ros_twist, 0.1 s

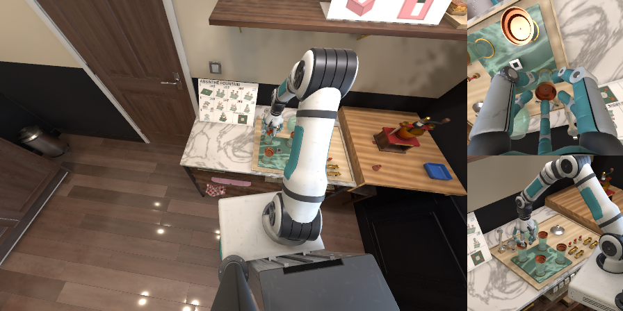R 583 -117 1050, 0 0 -100, 100 0 0, 48, tips 0 -32 146, 31 -10 146, 19 26 146, -19 26 146, -30 -10 146. Base. Camera 10 178 1792, 50 -6 -86, -13 -99 0

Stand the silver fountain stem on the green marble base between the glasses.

twist: {linear: {x: 0.230, y: -0.036, z: 0.048}, angular: {x: 0.00, y: 0.00, z: 0.00}}
gripper: {position: 0.047}
thumb: {thumb_x: 0.000, thumb_y: 0.019, thumb_z: -0.007}
index: {index_x: -0.032, index_y: 0.010, index_z: -0.015}
middle: {middle_x: -0.012, middle_y: -0.022, middle_z: -0.006}
ring: {ring_x: 0.012, ring_y: -0.022, ring_z: -0.006}
little: {little_x: 0.032, little_y: 0.013, little_z: -0.015}
cmd_vel: {linear: {x: 0.000, y: 0.000}, angular: {z: 0.00}}
